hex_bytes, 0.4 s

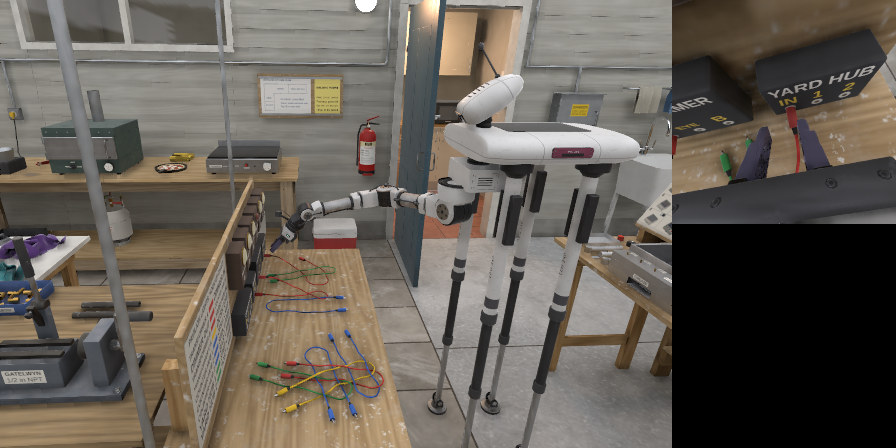R -268 786 1656, -66 75 -5, -5 2 100, 32. Base. Camera 889, 0 37 93, 100 -1 0

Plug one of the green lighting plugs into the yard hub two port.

61456B74E8157E77EDB4C800800800
